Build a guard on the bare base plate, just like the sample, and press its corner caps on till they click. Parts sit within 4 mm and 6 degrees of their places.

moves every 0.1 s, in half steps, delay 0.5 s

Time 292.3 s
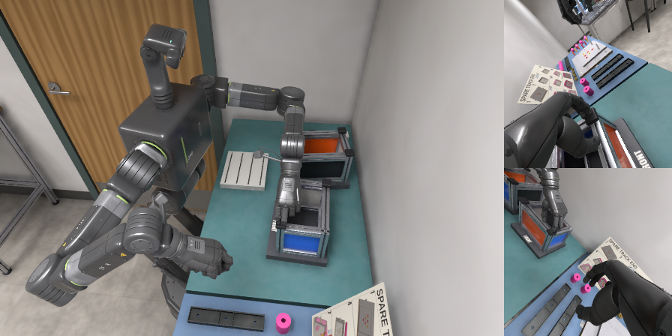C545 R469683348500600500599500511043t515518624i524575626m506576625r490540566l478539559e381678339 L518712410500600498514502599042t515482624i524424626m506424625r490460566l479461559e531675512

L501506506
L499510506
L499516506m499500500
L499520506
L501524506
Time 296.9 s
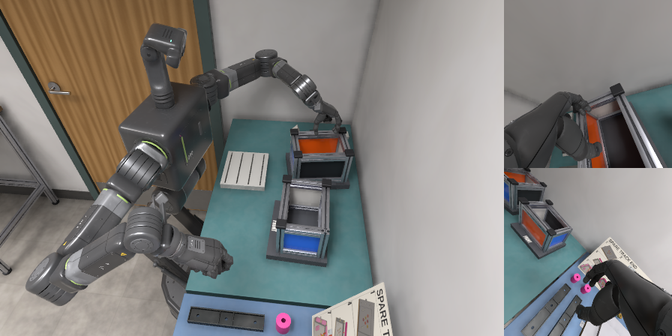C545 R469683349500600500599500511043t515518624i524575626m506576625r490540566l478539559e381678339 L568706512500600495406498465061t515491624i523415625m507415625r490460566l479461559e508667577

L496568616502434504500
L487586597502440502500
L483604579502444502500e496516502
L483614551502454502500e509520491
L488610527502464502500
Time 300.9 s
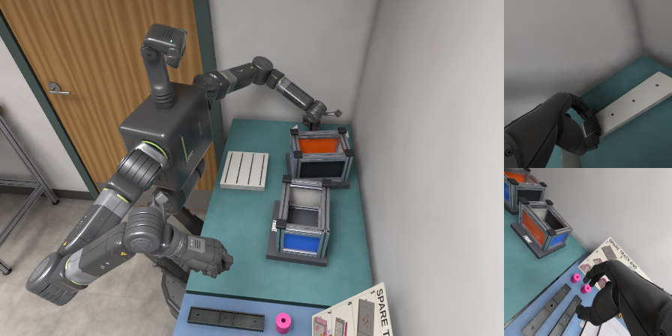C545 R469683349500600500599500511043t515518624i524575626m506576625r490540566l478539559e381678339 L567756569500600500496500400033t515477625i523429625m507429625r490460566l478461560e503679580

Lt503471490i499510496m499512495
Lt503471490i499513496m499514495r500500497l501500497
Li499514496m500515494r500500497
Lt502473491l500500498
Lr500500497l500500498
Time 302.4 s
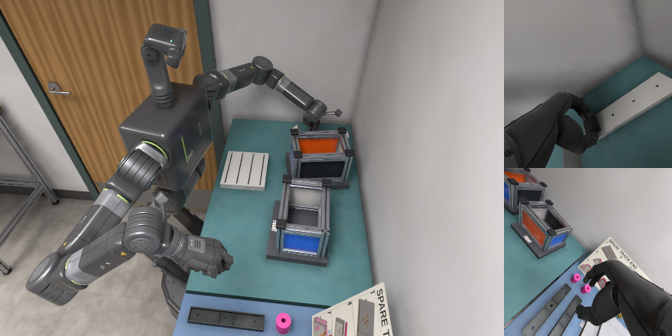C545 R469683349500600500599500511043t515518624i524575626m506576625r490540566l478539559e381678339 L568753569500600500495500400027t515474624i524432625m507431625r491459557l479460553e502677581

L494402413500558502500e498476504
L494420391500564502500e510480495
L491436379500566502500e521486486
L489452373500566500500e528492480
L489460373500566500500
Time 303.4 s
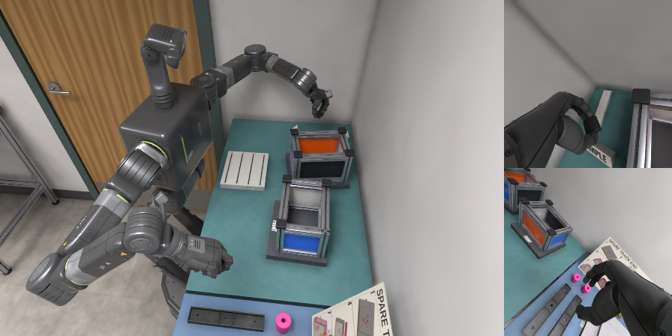C545 R469683349500600500599500511043t515518624i524575626m506576625r490540566l478539559e381678339 L564706531500600501419500441027t515474624i524432625m507431625r490457556l478458551e502666583

L490484365500570500500e547492442
L488488364498570500500
L488488364498568500500
L490492367498568502500
L490492365498568500500
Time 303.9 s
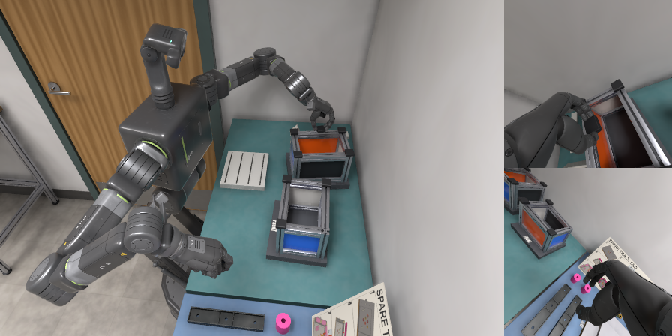C545 R469683349500600500599500511043t515518624i524575626m506576625r490540566l478539559e381678339 L561700500500600500400500492027t515474624i524431625m507431625r490457556l478458551e513665571

L490494367498566500500e538500411
L488496366498566500500e532498406
L488496366498564500500
L490496367498562500500
L489508369498562502500
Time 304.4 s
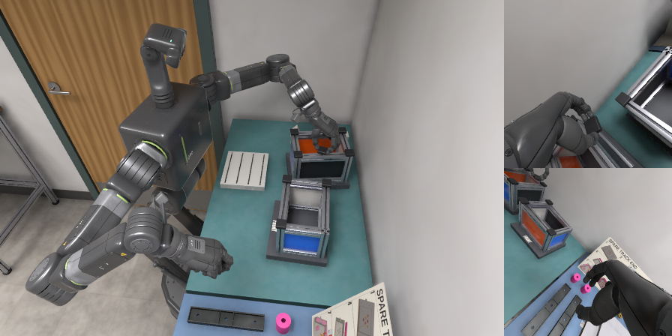C545 R469683349500600500599500511043t515518624i524575626m506576625r490540566l478539559e381678339 L558698465500600501414499551027t515474624i524431625m507431625r490457556l478458551e525665552

L490506367498564500500
L489514371498562500500
L489524379498558500500
L490542405498552500500t504473490i498514496r500499500
L494552435498544500500
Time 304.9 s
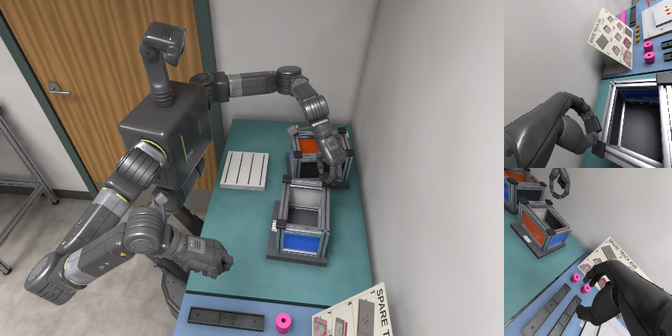C545 R469684348500600500599500511043t515518624i524575626m506576625r490540566l478539559e381677340 L554697426500600501462499592027t515474624i524431625m507431625r490457556l478458551e532666524

L499556470498528500500
L501548492498514500500
L502526504
hold
hold
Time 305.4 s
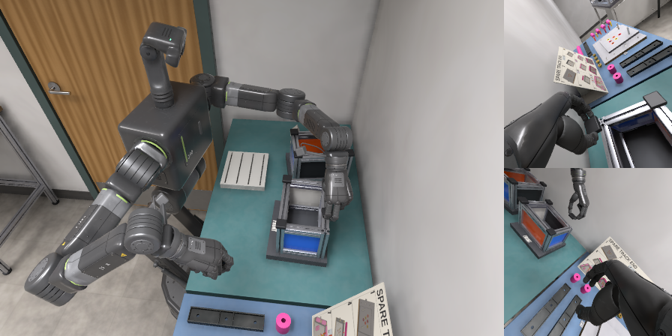C545 R469683348500600500599500511043t515518624i524575626m506576625r490540566l478539559e381677339 L552703400500600501506499600027t516474624i524431625m507432625r490457556l478458551e527670493

L498498502
hold
hold
hold
L497498508
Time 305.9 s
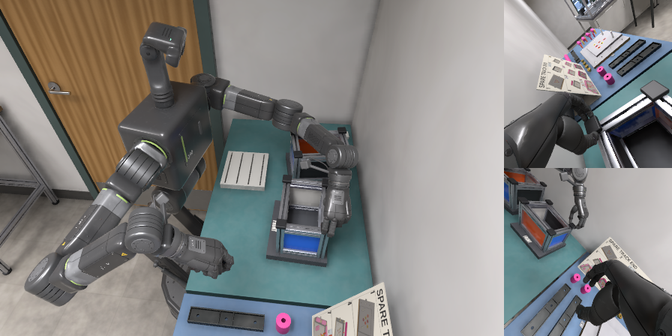C545 R469683349500600500599500511043t515518624i524575626m506576625r490540566l478539559e381677339 L552712397500600500516500599027t516474624i524431625m507432625r490457556l478458551e526674490

hold
hold
hold
L500500498510500505500
L502502496517500510500
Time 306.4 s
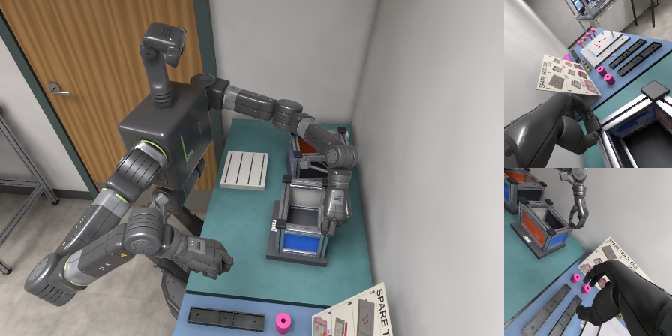C545 R469683348500600500599500511043t515518624i524575626m506576625r490540566l478539559e381677339 L552712397500600500516500599027t516474624i524431625m507432625r490457556l478458551e526674491

L500504496513500507500e486474459
L500506502t502473491
L501506506
L499506506e500496502
Le500494498
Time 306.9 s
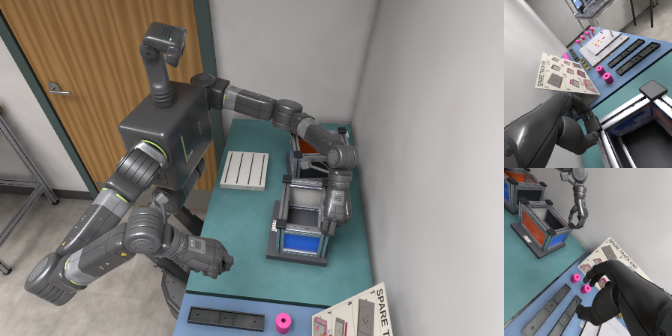C545 R469683349500600500599500511043t515518624i524575626m506576625r490540566l478539559e381677339 L552712397496600506516495599027t516474624i524431625m507432625r490457556l478458551e525672486

hold
hold
hold
hold
L500494504
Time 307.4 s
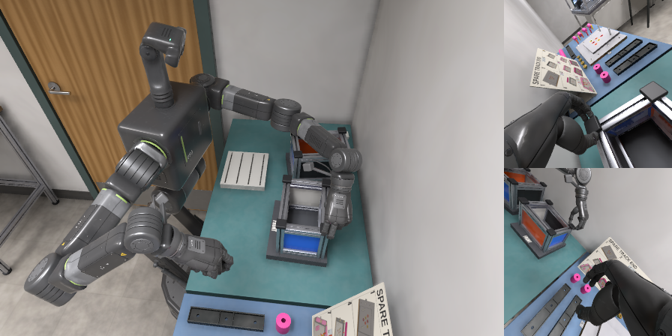C545 R469683349500600500599500511043t515518624i524575626m506576625r490540566l478539559e381677339 L552713397496600508516493598027t516474624i524431625m507432625r490457556l478458551e524669485

L498484504e502482498
L500482504e502480500
L502484504498500498500e501484506
hold
L500494504
hold
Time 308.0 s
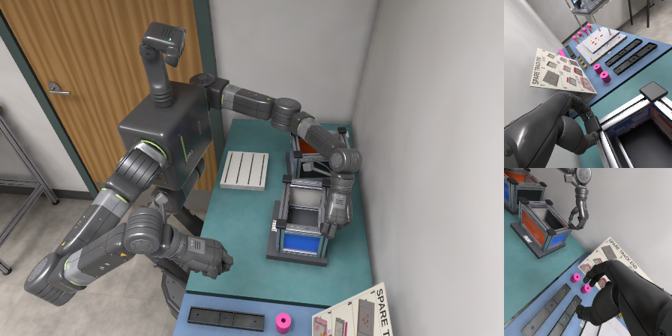C545 R469683348500600500599500511043t515518624i524575626m506576625r490540566l478539559e381677339 L551712397495600508516493598027t516474624i524432625m507432625r490457556l478458551e524668485

hold
Lt501472490m498513495
hold
hold
L498504504494502497500
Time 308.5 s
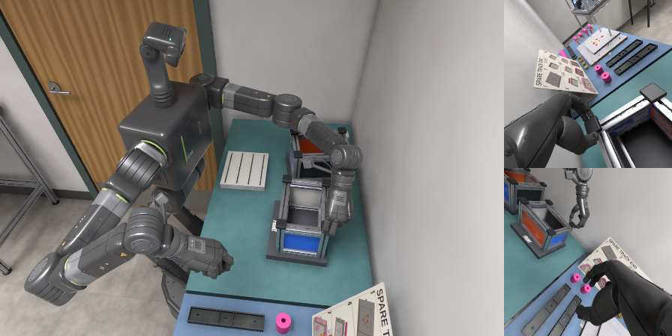C545 R469683348500600500599500511043t515518624i524575626m506576625r490540566l478539559e381677340 L552710398496600507516493599027t516474624i524432625m507432625r490457556l478458551e525666486

L498508504490504497500
L499510506492504497500
L500506504
L500506502498500500500
L498506502
L498506504
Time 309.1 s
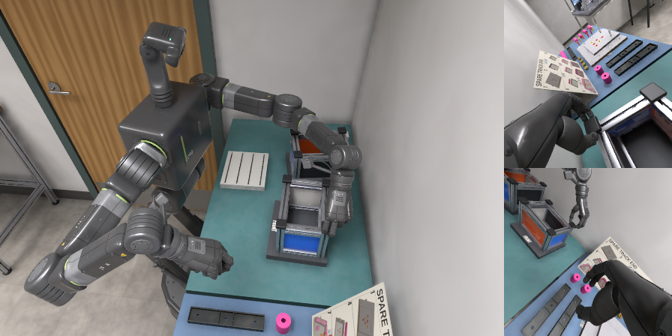C545 R469683348500600500599500511043t515518624i524575626m506576625r490540566l478539559e381677340 L552711397498600504517496598027t515474624i524432625m506432625r490457556l478458551e526668488

L500508504
L500508504
hold
hold
hold
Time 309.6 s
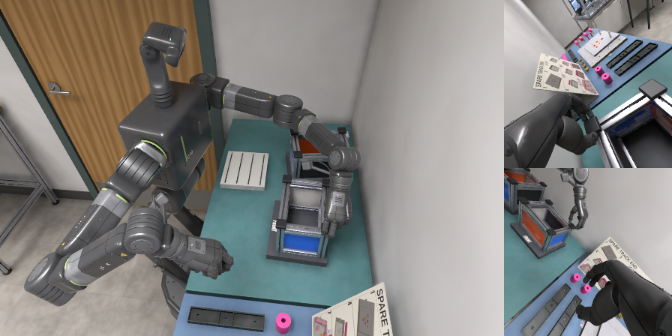C545 R469683348500600500599500511043t515518624i524575626m506576625r490540566l478539559e381677340 L552713397498600502518498598027t515474624i524432625m506432625r490457556l478458551e526669489

L500496504
L498486504500500500500
L498482504
L499484506502498500500
L501490506
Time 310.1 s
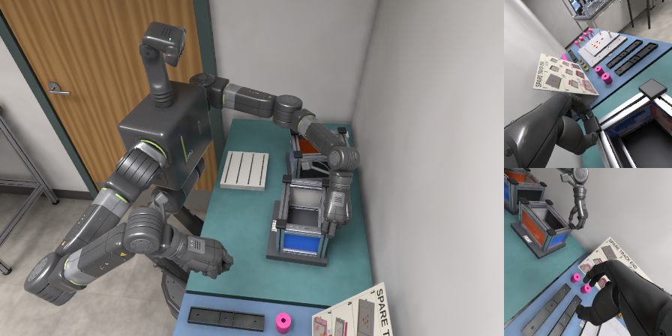C545 R469683348500600500599500511043t515518624i524575626m506576625r490540566l478539559e381677340 L552713397498600502518498598027t515474624i524432625m506432625r490457556l478458551e526669489

L500494504500500500500
hold
hold
hold
hold
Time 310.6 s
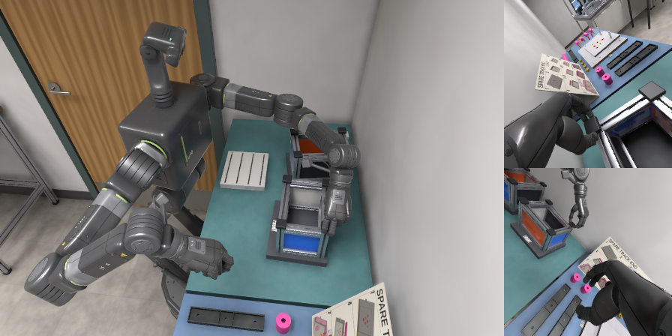C545 R469683348500600500599500511043t515518624i524575626m506576625r490540566l478539559e381677340 L552710398498600503517497599027t515474624i524432625m506432625r490457556l478458551e526668489

L498502504498500500500
L498506504
L500508504
L500506502
L498504502
L498504502
L498506502
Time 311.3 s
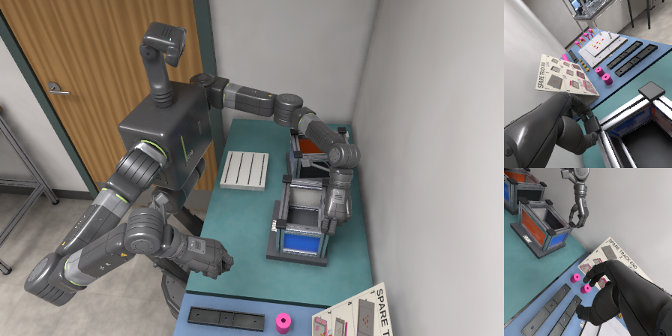C545 R469683348500600500599500511043t515518624i524575626m506576625r490540566l478539559e381677340 L552711398498600502517498598027t515474624i524432625m506432625r490457556l478458551e527669490

L500508504
L498508504
hold
hold
hold
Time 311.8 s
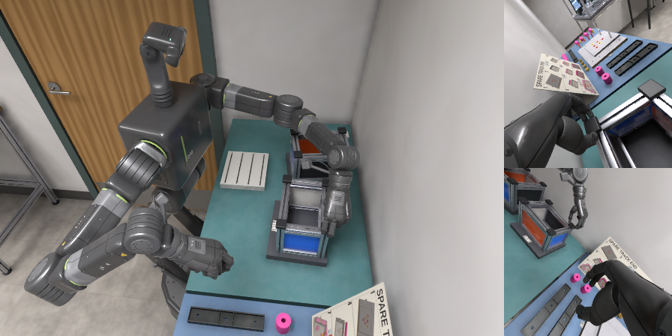C545 R469683348500600500599500511043t515518624i524575626m506576625r490540566l478539559e381677340 L552713398498600502517499598027t515474624i524432625m506432625r490457556l478458551e526670490

L500496504
L498486504500500500500
L500482500
L502484498
L500490498
L500494500
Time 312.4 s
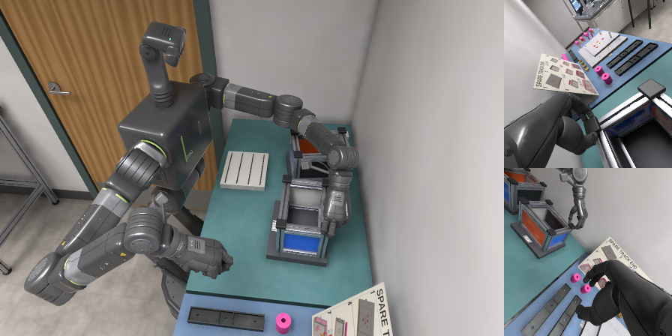C545 R469683348500600500599500511043t515518624i524575626m506576625r490540566l478539559e381677340 L552713398498600502517499598027t515474624i524432625m506432625r490457556l478458551e527670490

hold
hold
hold
L500504504500498500500
L500508504500496500500t503473491i498515496m500513496
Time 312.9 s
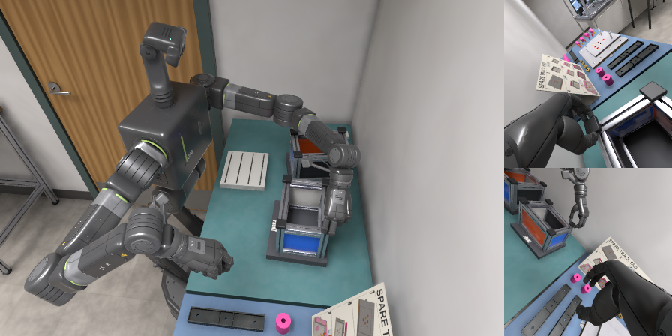C545 R469683348500600500599500511043t515518624i524575626m506576625r490540566l478539559e381677340 L552710397498600502517499598027t515474624i524432625m506432625r490457556l478458551e526668489

L498510504500496500500
L498506504
L500506504
L500506502e498498498
L498506502e500496496
L498508502
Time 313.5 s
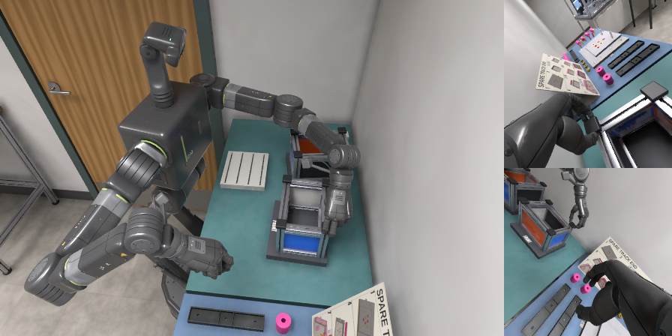C545 R469683348500600500599500511043t515518624i524575626m506576625r490540566l478539559e381677340 L552712397498600502515499599027t515474624i523432625m506432625r490457556l478458551e526669490

hold
hold
hold
L500496504
L498484504
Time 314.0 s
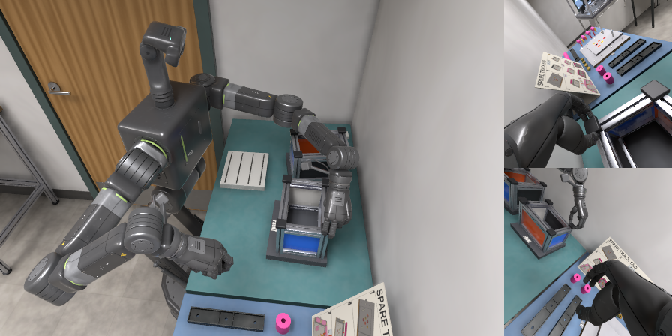C545 R469683348500600500599500511043t515518624i524575626m506576625r490540566l478539559e381677340 L552713397498600501515499599027t515474624i523432625m506432625r490457556l478458551e527669490

L500482504
L501484506
hold
hold
hold
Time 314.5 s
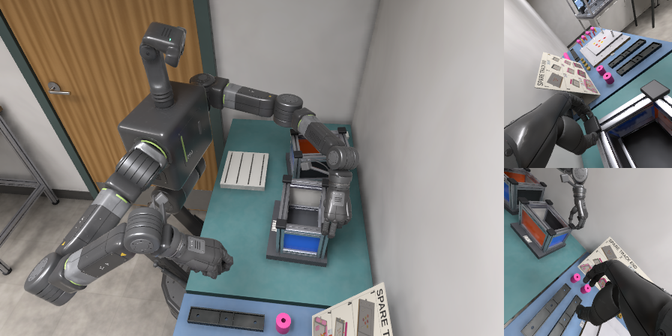C545 R469683348500600500599500511043t515518624i524575626m506576625r490540566l478539559e381677339 L552713398498600502515499599027t515474624i523432625m506432625r490457556l478458551e527668490

hold
hold
L498502502500502498500
L498504504
L498506504
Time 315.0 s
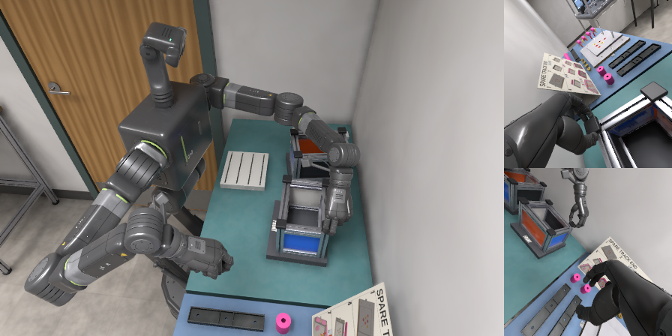C545 R469683348500600500599500511043t515518624i524575626m506576625r490540566l478539559e381677339 L552710398498600502515499599027t515474624i523432625m506432625r490457556l478458551e527668491

L500504504
L500504502
L500506502
L500506502
L498506502
L498506502
L500508504
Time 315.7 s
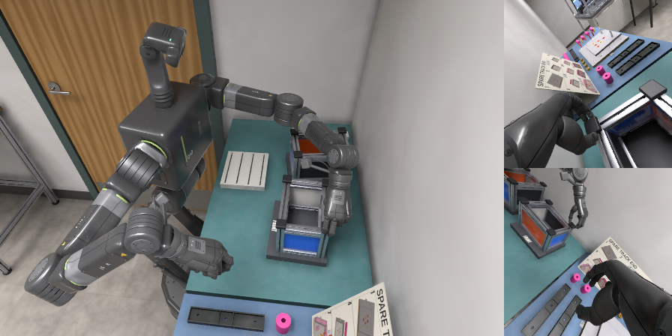C545 R469683348500600500599500511043t515518624i524575626m506576625r490540566l478539559e381677339 L552712398499600502516498599027t515474624i523432625m506432625r490457556l478458551e527668491

hold
hold
hold
L498494504
L498484504
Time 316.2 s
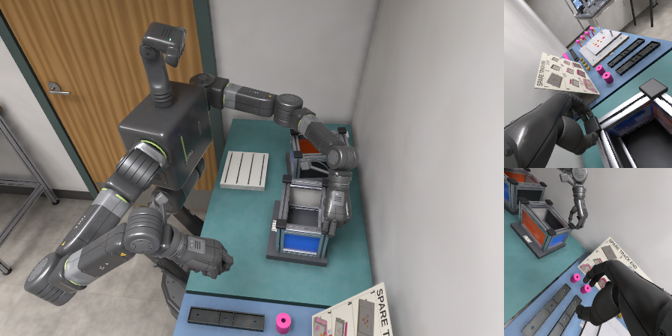C545 R469683349500600500599500511043t515518624i524575626m506576625r490540566l478539559e381677339 L552713398499600501516499599027t515474624i523432625m506432625r490457556l478458551e527669491

L494482501
L490484501
hold
hold
hold
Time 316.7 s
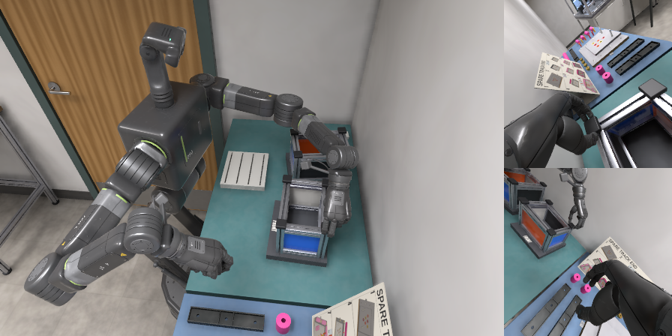C545 R469683348500600500599500511043t515518624i524575626m506576625r490540566l478539559e381677339 L552712398499600502516498599027t515474624i523432625m506432625r490457556l478458551e527669491

hold
L500500502
L498502502
L498504502498500500500
L498506502
L500506504
L500506504
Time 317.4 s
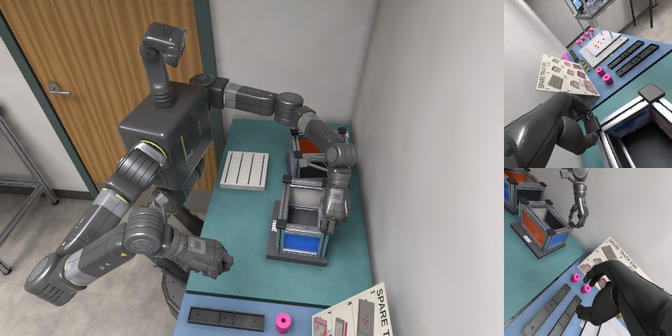C545 R469683348500600500599500511043t515518624i524575626m506576625r490540566l478539559e381677339 L551710398499600502516498599027t515474624i523432625m506432625r490457556l478458551e527668491

L500506504
L500506502
L500506502
L500508504
hold
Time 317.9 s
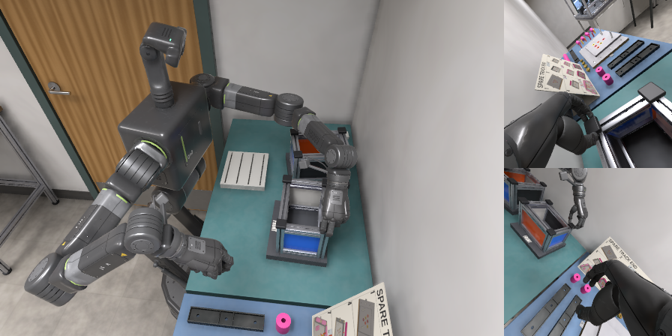C545 R469683348500600500599500511043t515518624i524575626m506576625r490540566l478539559e381677339 L551712398499600501516499599027t515474624i523432625m506432625r490457556l478458551e527669492

hold
hold
L498496504
L498486502
L502482498
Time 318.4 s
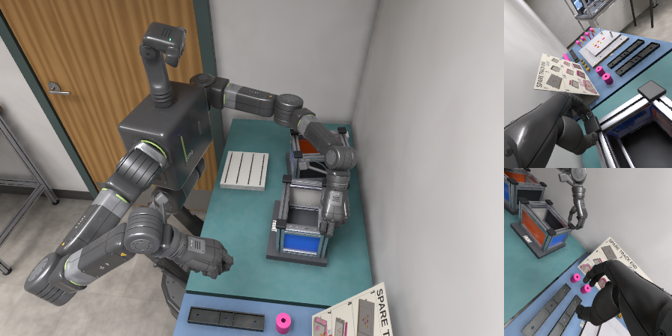C545 R469683348500600500599500511043t515518624i524575626m506576625r490540566l478539559e381677339 L551713398499600501516499599027t515474624i523432625m506432625r490457556l478458551e527670492

L504484496
L502490498
hold
hold
hold
